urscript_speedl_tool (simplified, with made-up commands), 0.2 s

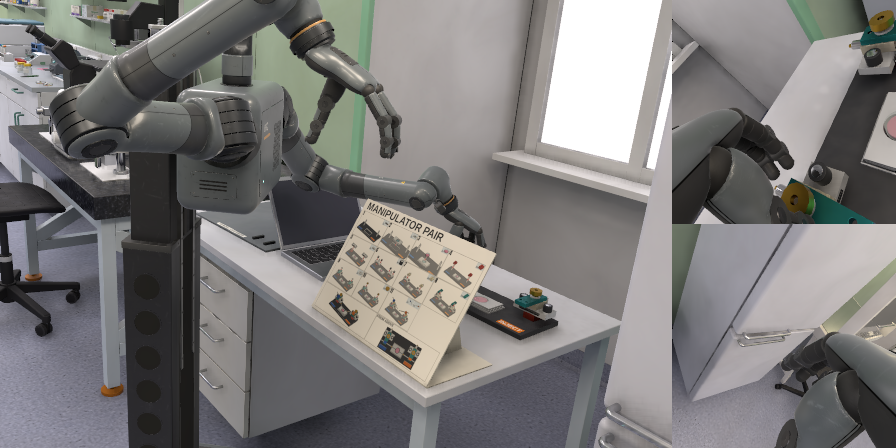R 34 185 961, 0 100 1, 95 0 -31, 96, tips 17 -13 122, 29 106 123, 6 107 125, -18 107 121. L 389 620 1708, 0 100 0, -100 -1 -8, 45, tips 19 -13 124, 26 -75 125, 6 -75 125, -13 -40 66. Base. Camera 715, 2 31 95, 100 -7 0

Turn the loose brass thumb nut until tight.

right: speedl(in_tool([0.002, 0.004, 0.001, 0.00, 0.00, 0.00]), a=5)
right: rq_move(0)
right: set_thumb([0.000, 0.000, 0.000])
right: set_index([0.000, 0.000, 0.000])
right: set_middle([0.000, 0.000, 0.000])
right: set_ring([0.000, 0.000, 0.000])
left: speedl(in_tool([-0.023, -0.094, 0.002, 0.00, 0.00, 0.00]), a=5)
left: rq_move(147)
left: set_thumb([-0.006, 0.006, 0.000])
left: set_index([0.000, 0.000, 0.000])
left: set_middle([0.000, 0.000, 0.000])
left: set_ring([0.000, 0.000, 0.000])
set_base([0.000, 0.000, 0.01])
